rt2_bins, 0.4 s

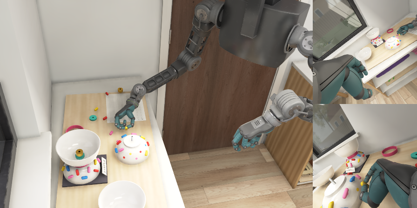R 545 -320 58, 51 73 -46, 82 -58 -2, 1, tips 18 34 106, 19 56 108, 7 44 72, -10 41 64. L 518 242 313, 0 0 -100, -77 64 0, 40, tips 15 -19 125, 23 -74 125, 6 -74 125, -10 -40 66. Base. Camera 1408 492 1183, -62 -46 -63, -62 78 4

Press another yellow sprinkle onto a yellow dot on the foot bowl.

0 127 128 128 128 128 128 254 128 129 128 128 128 128 128 128 128 128 128 127 128 128 128 128 128 128 149 128 128 128 128 128 128 128 128 128 128 128 128 128 128 128
